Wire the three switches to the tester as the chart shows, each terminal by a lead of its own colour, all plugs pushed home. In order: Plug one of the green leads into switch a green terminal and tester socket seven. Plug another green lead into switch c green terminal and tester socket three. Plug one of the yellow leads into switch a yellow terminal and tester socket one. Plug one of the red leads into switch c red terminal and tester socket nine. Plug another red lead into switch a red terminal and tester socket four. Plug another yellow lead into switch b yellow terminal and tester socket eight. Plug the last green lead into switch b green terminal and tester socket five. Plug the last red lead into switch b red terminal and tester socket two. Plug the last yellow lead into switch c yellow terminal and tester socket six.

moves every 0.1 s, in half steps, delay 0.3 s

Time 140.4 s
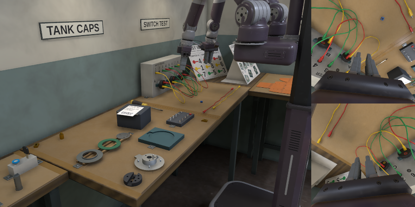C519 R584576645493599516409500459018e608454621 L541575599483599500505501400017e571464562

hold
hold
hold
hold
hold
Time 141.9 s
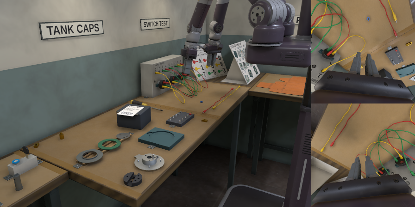C519 R589579641494599516405500468018e611456616 L544578586483599497521500402017e574464553

R555516514501536498500 L526518452500470500500
R555516514501536498500 L526516452500470500500
R553516513502536501500 L528518452500468500500
R553516513502534501500 L528518452497468501500
R553516513500534500500 L526518452498470499500
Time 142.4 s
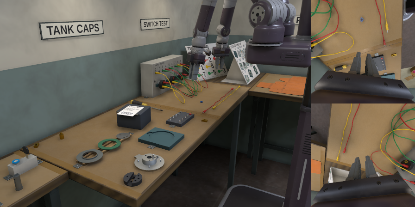C519 R604585645501599517400500503018e619461619 L551583574485599492549501413017e575464551

R552516514501536498500 L526518452500470500500
R553518513501536498500 L526518452500470500500
R553522513500534500500 L527522453500470500500
R547542511500532500500 L524544459500472500500
R539564509503526499500 L519566465500476500500
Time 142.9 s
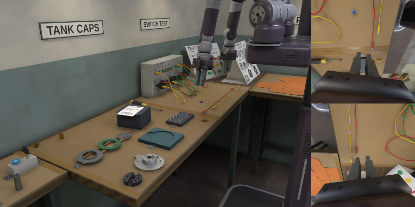C519 R618590649506599516407500536018e627466622 L558589561488599488573500431017e577466548

R522566506503514499500 L511568477500486500500
R508554502501506498500 L505554491
R501530498 L502530497
L501508498500500500500
L502498497
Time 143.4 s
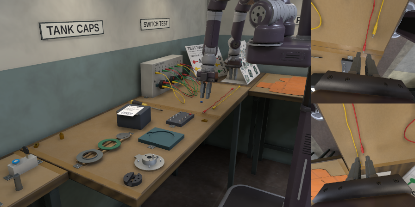C519 R627606652510598514416501554018e631481625 L562604553491598485583500445017e576480548

hold
R501498498
hold
R499512497 L501512498
R499534495501498503500 L503536495502498501500
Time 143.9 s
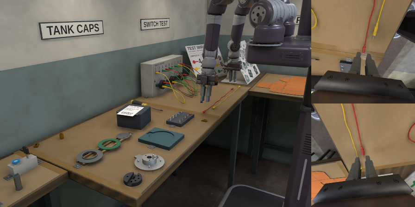C519 R627607651510598515416501554018e631483625 L562605553491598485583500445017e576481548

R497548494 L503548495
R498546496 L503548495
R499536497 L502538497
R499522497 L501524498
R501512498 L501514498
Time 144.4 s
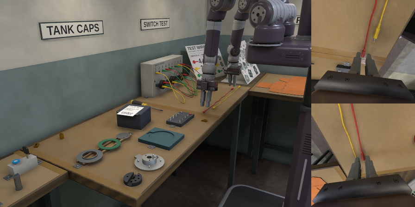C519 R626616651509599515416500554018e631492625 L563615553491598485584500446017e576490548

R501510498 L499510497
R500506496e499508502 L499506497e508512486
R499504497e496504507
hold
hold
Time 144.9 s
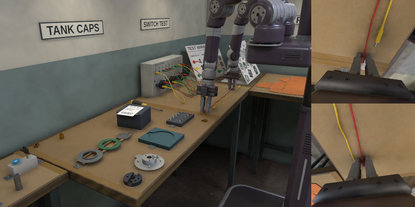C519 R626620651509599515416499554018e631496625 L563619553490598486584500446017e576495547

hold
R501504498500500500482 L501504498500500500482
hold
hold
hold
hold
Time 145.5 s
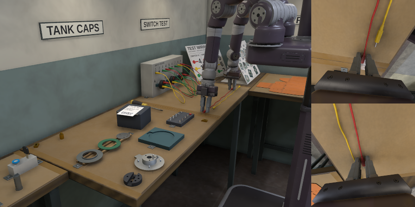C519 R627620650509599514416500554009e630496626 L563619553490599486584501446017e577495546

hold
R496490500502498501500 L497488501
R495462497502496501500 L499460502499502502500
R497430494500490500500 L502430504499508502500
R497406489500482500500 L505408503500516500500
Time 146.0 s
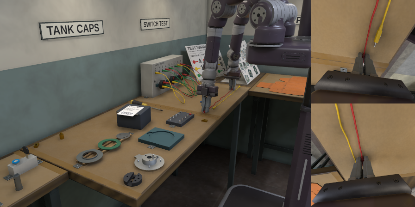C519 R627620650509599515415500553009e631495625 L563619552491599486584500446009e577494546

R488402486500474500500 L499402509498522499500
R470412484498468499500 L490412517498526499500
R450424487498464499500 L477424528498528499500
R433432488498464499500 L465432535498528499500
R424438488498464499500 L459438538498530499500
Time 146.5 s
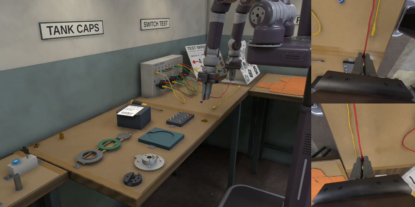C519 R623599649505598517408498539009e630473621 L563598555488598487576501435009e580473543

R420444486498464499500 L458442540500530500500
R426452487500470500500 L462450538500524500500
R440462488500476500500 L468460530500520500500
R461474491500484500500 L480476518500514500500
R484490495499492502500 L491490507
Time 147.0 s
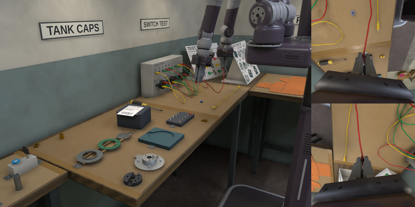C519 R604582646501598517400500506009e619458619 L553580566485598491555500417009e578462543

hold
R501498498500500500500
hold
R502498497
hold
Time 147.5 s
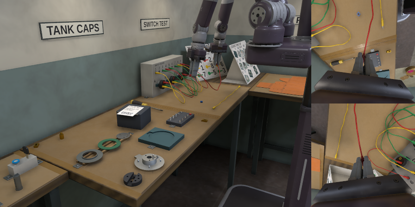C519 R597578645498599517400499496009e616455618 L549576570485598491548500413009e578460543

hold
hold
L502500497
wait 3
B503501495
B510502480
B519503463
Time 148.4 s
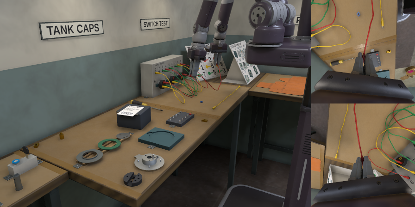C519 R597578645499599517400500496009e616455618 L549576569485598492549500413009e578460543

B525503453
B524503454
B518503465
B509501483
hold
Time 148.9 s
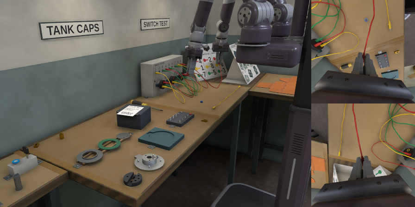C519 R603578655501599517400500509009e618455626 L545577586484598493536500407009e571460557

hold
hold
hold
hold
hold
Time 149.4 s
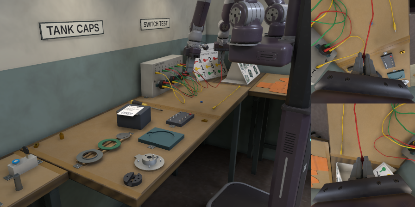C519 R606577656501598517401499512009e620455627 L546576590483598494534500406009e570460559

hold
hold
R481498496500490500500 L492496509500508500500
R457500498500480500500 L480496523500516500500
R439502501500474500500 L471498534500522500500
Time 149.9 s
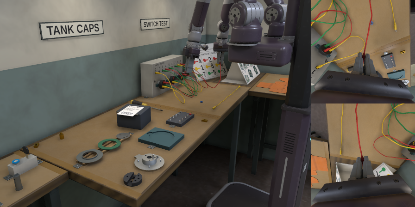C519 R605578657502599517401500512009e619455627 L546576590484598494534500406009e570460560

R430502501500470500500 L468496539500526500500
R427500498500466500500 L467494541502526501500
R425498497502466501500 L468492542502528501500
R427500498501466503500 L469492540502528501500
R427502498499466502500 L468494539502526501500
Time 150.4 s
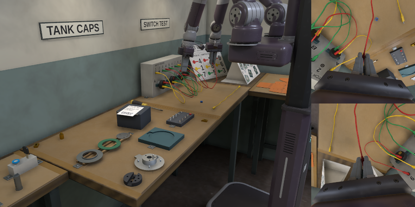C519 R588579658498599517401501486009e610457627 L538576600483598497513500401009e566463563

R428502500500468504500 L467494541500528500500
R429500498498468508500 L469494540501526498500
R433500495495470513500 L471494537503524499500
R436502495491472516500 L473494533502524501500
R443506494490472517500 L477496531502524501500
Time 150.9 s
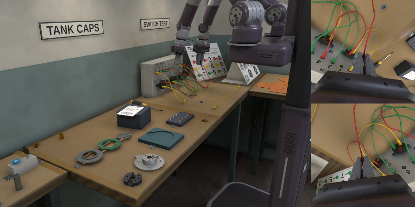C519 R568579658490599514410497456009e602462625 L529574612483599502487500401009e561467567

R450514491488472516500 L478500526500522500500
R456524488488472516500 L480506523500522500500
R464534486488472516500 L480510518502522501500
R472542484486472515500 L482512515502522501500
R477548480485472514500 L484514511500522500500
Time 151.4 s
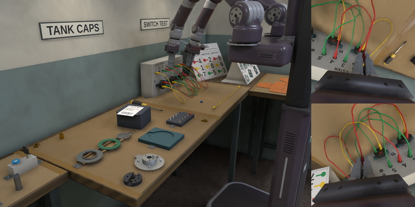C519 R552583656474597500427480435009e599471629 L522575621485599506465500406009e557473570

R475552471486474512500 L486520508500520500500
R471550462489478510500 L486524508502518501500
R472538458494488506500 L488524505502512501500
R475522460 L495522501
R486508476 L498512499
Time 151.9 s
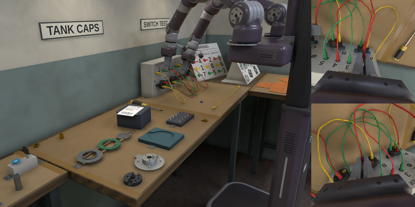C519 R543597649466592480448464423009e595487633 L517580625486599509447500415009e553479572

hold
R504498498
hold
hold
hold
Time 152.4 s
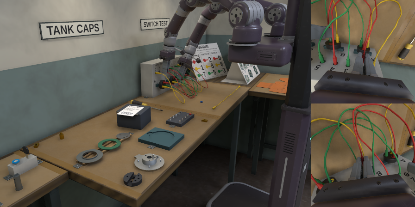C519 R540600644465591479449463422009e593490631 L516583625486599510445500416009e553482573

R495500501498498499500 L499498502500498500500
R490500506 L497500505
R490498508498500499500 L495500509
R491498507 L491498507
R490498506 L491498504
R487496506 L487496506
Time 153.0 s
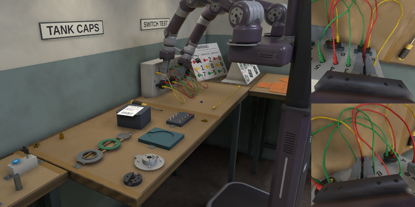C519 R538600645466591477450462422009e592493631 L516584626486599509446500416009e552484574

R480498511502500501500 L478498513
R473500519 L471500518
R476500516 L472500516
R478500513 L472500516
R481500512 L478500513
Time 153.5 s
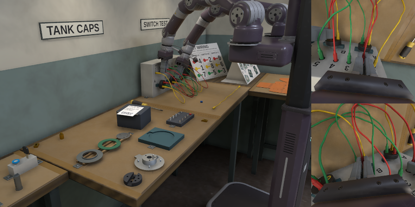C519 R535600647467591477450462422009e592497631 L513583628487599508446500416009e550488575

L481500512
R491500507 L490500506
R500500500 L499500502
R501500498 L500498500
R501500498 L500498500
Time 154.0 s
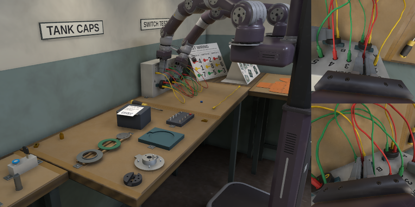C519 R534600647467591476450462422009e592498631 L512583628487599508446500416009e550489575

hold
hold
L490498506500500500500
L482498510
L476500514
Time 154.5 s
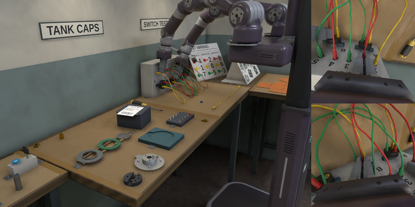C519 R534600647466591477450462422009e592496631 L512583629486599509446500416009e550487575

L474500517
L475498515
L480498511
L492498505
L504498498
